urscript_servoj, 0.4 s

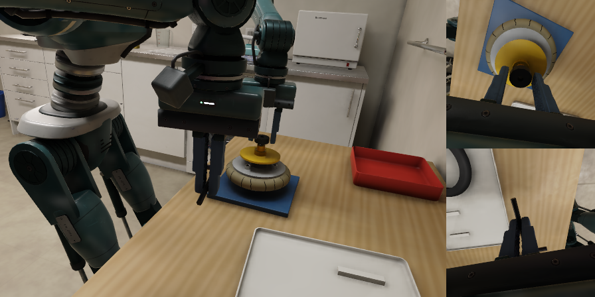R joints 84 79 -87 109 -92 88 -60, 397 -400 182, 0 0 -100, -100 1 0, 6. L joints 95 -3 -110 75 -79 72 -16, 451 -77 136, -1 -1 -100, 100 -1 -1, 37. Torso joints 437. Base. Camera 463 -737 371, -14 91 -38, 98 17 6
servoj([1.4613, 1.3828, -1.5203, 1.8987, -1.6107, 1.5293, -1.0490]) # right
rq_move(242) # right
servoj([1.6607, -0.0496, -1.9225, 1.3003, -1.3707, 1.2520, -0.2763]) # left
rq_move(169) # left
set_torso([0.437])
set_base([0.000, 0.000, 0.0000])

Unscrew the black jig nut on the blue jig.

rq_move(255) # right
servoj([1.6358, -0.0416, -1.8882, 1.3001, -1.4091, 1.2784, -1.1669]) # left
set_base([0.000, 0.000, -0.0003])
